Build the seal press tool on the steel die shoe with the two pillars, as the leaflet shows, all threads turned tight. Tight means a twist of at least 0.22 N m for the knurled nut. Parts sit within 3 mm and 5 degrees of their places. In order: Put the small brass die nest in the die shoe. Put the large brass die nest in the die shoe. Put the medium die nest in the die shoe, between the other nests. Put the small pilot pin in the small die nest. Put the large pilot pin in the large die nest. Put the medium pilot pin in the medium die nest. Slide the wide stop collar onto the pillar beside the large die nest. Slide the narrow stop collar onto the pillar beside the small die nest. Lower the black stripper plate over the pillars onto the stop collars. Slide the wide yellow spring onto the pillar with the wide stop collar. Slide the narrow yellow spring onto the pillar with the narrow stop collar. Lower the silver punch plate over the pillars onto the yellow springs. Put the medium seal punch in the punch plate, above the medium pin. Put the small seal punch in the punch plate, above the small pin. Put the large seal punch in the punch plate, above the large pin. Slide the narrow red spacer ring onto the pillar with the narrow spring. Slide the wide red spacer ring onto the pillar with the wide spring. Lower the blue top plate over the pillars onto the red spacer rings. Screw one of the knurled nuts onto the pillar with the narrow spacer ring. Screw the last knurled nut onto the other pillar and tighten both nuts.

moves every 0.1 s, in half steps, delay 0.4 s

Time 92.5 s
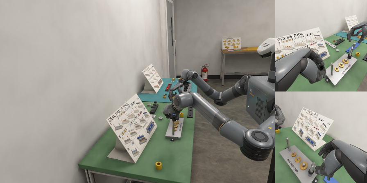C518 R562631574498595470400499504037t516520624i526574625m506573625r487540566e655644592 L543628502530588536576500436015t517467623i525436624m506436624r486457557e594608397

R499542515520508498500 L501516504
R501532503511504499500 L499510502502500501500
R502520501504502499500 L500504500
R500512500 L502502501
R500504500
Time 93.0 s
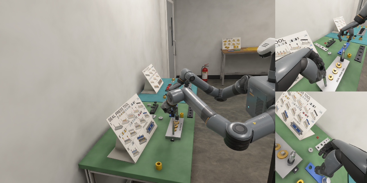C518 R561640590500600496401501515037t516520624i526574625m506573625r487540566e660642595 L544630515535588531566500425015t517467623i525436624m506436624r486457557e590610407

hold
hold
L503504499498500508500
L505512497495500515500
L505518497
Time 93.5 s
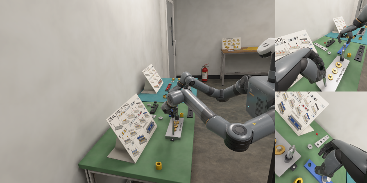C518 R561644590501600499401501516037t516520624i526574625m506573625r487540566e661643595 L544631515535588531566501425015t517467623i525436624m506436624r486457557e590610407

L503522499
L500522500
L500522500
L500524500
L500526500
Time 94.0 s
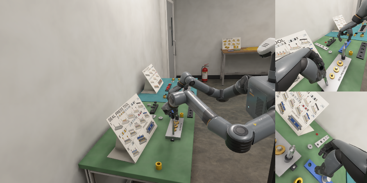C518 R561644590500600499401501516037t516520624i526574625m506573625r487540566e661643595 L544635515529591529566503425015t517467623i525436624m506436624r486457557e591612406

L500532500
L502540501e503508497
L502548501e505514497
L500552500499500502500
L500556500
